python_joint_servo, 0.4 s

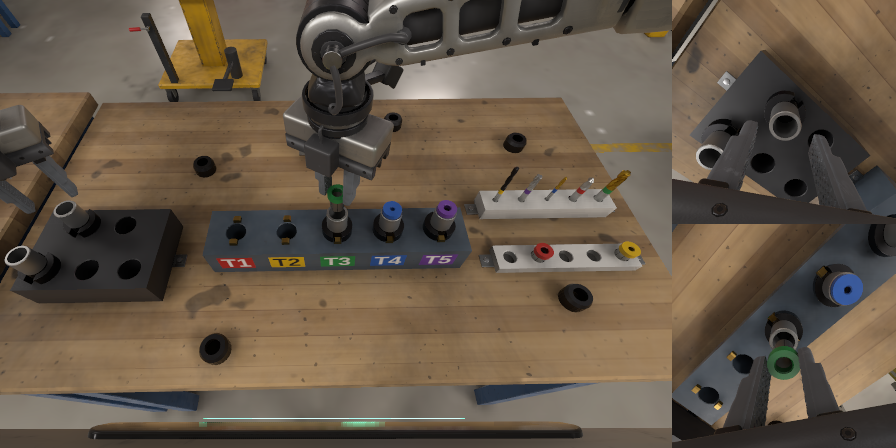R joints 98 14 -106 100 -84 75 -67, 391 -2 167, 0 0 -100, -49 -87 0, 26. L joints 80 78 -90 100 -94 80 -126, 403 417 140, 0 0 -100, 52 -86 0, 47. Torso joints 478. Base. Head 0 57. Camera 110 0 517, 54 0 -84, 0 -100 0
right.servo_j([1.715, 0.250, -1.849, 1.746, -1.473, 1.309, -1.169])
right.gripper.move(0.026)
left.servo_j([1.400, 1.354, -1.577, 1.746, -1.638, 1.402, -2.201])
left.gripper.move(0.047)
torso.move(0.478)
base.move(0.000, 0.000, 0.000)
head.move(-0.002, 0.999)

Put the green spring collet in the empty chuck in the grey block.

right.servo_j([1.698, 0.246, -1.863, 1.741, -1.491, 1.294, -1.176])
right.gripper.move(0.000)
left.servo_j([1.428, 1.339, -1.657, 1.733, -1.643, 1.351, -2.194])
head.move(-0.001, 0.997)
